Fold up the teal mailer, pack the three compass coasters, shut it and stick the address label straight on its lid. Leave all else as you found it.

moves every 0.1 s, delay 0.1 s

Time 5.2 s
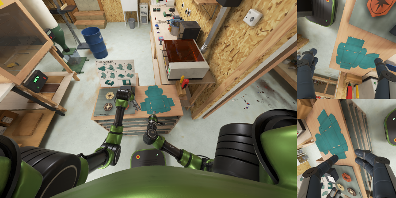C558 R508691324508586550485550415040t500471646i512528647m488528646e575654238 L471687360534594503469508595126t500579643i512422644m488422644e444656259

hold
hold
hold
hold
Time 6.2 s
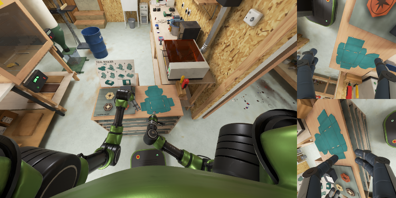C558 R508691323508587549485550415040t500471646i512528647m488528646e575653237 L471687359534594503468508595126t500579643i512422644m488422644e445656258

L501499499 B519480495
B530469493
B536463492
B537463491
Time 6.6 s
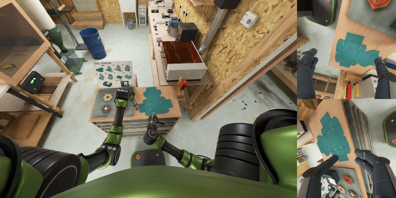C558 R509691325509586550486551415040t500471646i512528647m488528646e578653241 L472687361535594504468508595126t500579643i512422644m488422644e448656262

B532467492
B522477494
B510489497
hold
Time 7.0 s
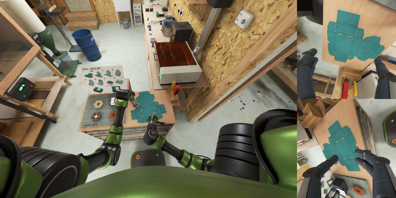C558 R507692321508587549485549414040t500471646i512528647m488528646e572653234 L470688357534594502468509594126t500579643i512422644m488422644e441656254

hold
hold
hold
hold
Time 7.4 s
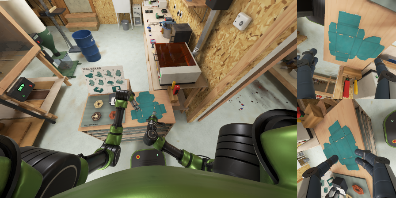C558 R508691324509586550486551415040t500471646i512528647m488528646e577653240 L471687360535594504468508595126t500579643i512422644m488422644e446656260

hold
hold
hold
hold
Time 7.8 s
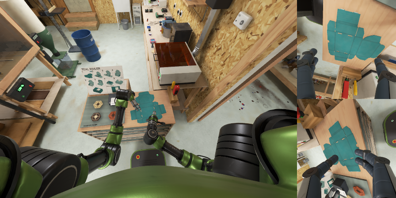C558 R508692323508587549485550414040t500471646i512528647m488528646e574653236 L471688359534594503468509594126t500579643i512422644m488422644e444656257

hold
hold
hold
L501500500
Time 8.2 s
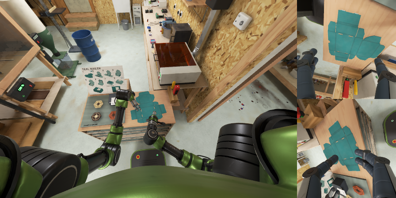C558 R508691323509587549486550415040t500471646i512528647m488528646e576653238 L471687359534594503468508595126t500579643i512422644m488422644e445656259

R501504499e500504500 L501504499e500504500
R500511498e500512500 L500511498e500512500
R500521498e500520500 L499521498e500520500
R499529498e500525500 L499528498e500525499
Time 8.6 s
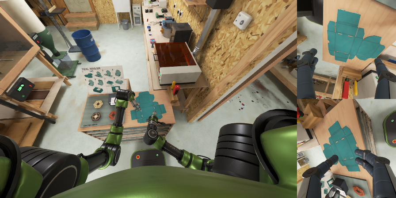C558 R508692323508587549485550415040t500471646i512528647m488528646e575653237 L471688359534594503468508595126t500579643i512422644m488422644e444656258

R500531499e500527500 L500530499e500527499
R500530499e500527500 L500530499e500527499
R500527499e500527500 L500528499e500527500
R500521499e500527500 L500522499e500527501
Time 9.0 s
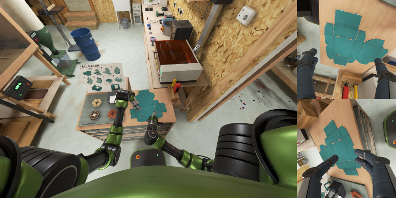C558 R508693323509587549486550415040t500471646i512528647m488528646e576653238 L471689359534594503468508595126t500579643i512422644m488422644e445656258

R500513499e499521500 L500513499e500520502
hold
hold
hold
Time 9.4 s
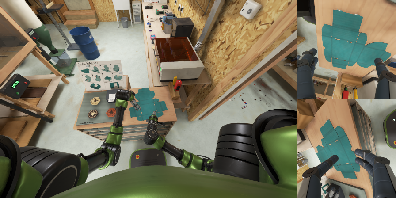C558 R508691323508587549485550415040t500471646i512528647m488528646e576653237 L471687359534594503468508594126t500579643i512422644m488422644e444656258

hold
R500508494500497500500 L510514507501499501500
R501515489499495500500 L520528517501498503500
R501519486499493500500 L531543526502496504500
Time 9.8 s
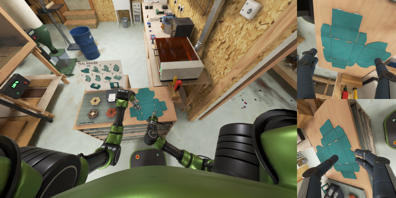C558 R508692323508587549487550414040t500471646i512528647m488528646e576653238 L472689361534594504468508594126t500579643i512422644m488422644e445656259

R502519486499493500500 L536550531502495505500
R502520486499492500500 L536550531502495505500
R502522484499492500500 L532546527503496504500
R501521484499492500500 L521539518
